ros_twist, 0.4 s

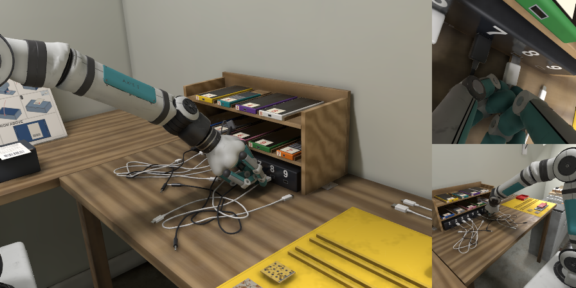R 684 -14 18, 63 -26 -74, -32 -95 6, 5, tips 0 -5 143, -21 7 91, 7 10 148, 14 2 116, 9 -9 117. Base. Camera 159 -779 459, 45 82 -34, 86 -50 -7

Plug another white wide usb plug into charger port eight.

twist: {linear: {x: 0.004, y: -0.004, z: -0.001}, angular: {x: 0.07, y: 0.03, z: 0.00}}
gripper: {position: 0.004}
thumb: {thumb_x: 0.000, thumb_y: -0.003, thumb_z: 0.001}
index: {index_x: 0.000, index_y: 0.000, index_z: 0.000}
middle: {middle_x: 0.000, middle_y: 0.000, middle_z: 0.000}
ring: {ring_x: 0.000, ring_y: 0.000, ring_z: 0.000}
little: {little_x: 0.000, little_y: 0.000, little_z: 0.000}
cmd_vel: {linear: {x: 0.000, y: 0.000}, angular: {z: 0.000}}
